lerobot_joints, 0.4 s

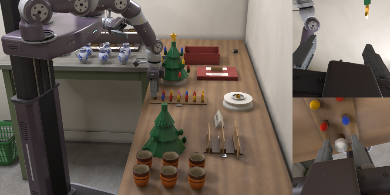R joints -50 88 -5 67 0 31 39, 374 187 42, 0 0 -100, 18 -98 0, 40. L joints 111 64 15 117 -124 -77 148, 180 383 266, 96 -26 -7, 27 91 32, 94. Torso joints 913. Base. Camera 991 -1380 805, -35 83 -42, 93 38 -3
{"right_j1.pos": -49.9, "right_j2.pos": 87.6, "right_j3.pos": -5.4, "right_j4.pos": 67.1, "right_j5.pos": 0.3, "right_j6.pos": 31.0, "right_j7.pos": 39.4, "right_grip.pos": 43, "left_j1.pos": 110.7, "left_j2.pos": 63.6, "left_j3.pos": 15.1, "left_j4.pos": 116.5, "left_j5.pos": -124.0, "left_j6.pos": -77.3, "left_j7.pos": 148.5, "left_grip.pos": 100, "t1.pos": 912.8, "forward.pos": 0.0, "left.pos": 0.0, "turn_left.pos": 0.0}

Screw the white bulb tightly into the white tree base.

{"right_j1.pos": -50.0, "right_j2.pos": 87.6, "right_j3.pos": -5.5, "right_j4.pos": 67.0, "right_j5.pos": 0.3, "right_j6.pos": 31.1, "right_j7.pos": 39.5, "right_grip.pos": 21, "left_j1.pos": 110.7, "left_j2.pos": 63.6, "left_j3.pos": 15.1, "left_j4.pos": 116.5, "left_j5.pos": -124.0, "left_j6.pos": -77.3, "left_j7.pos": 148.5, "left_grip.pos": 100, "t1.pos": 912.8, "forward.pos": 0.0, "left.pos": 0.0, "turn_left.pos": 0.0}
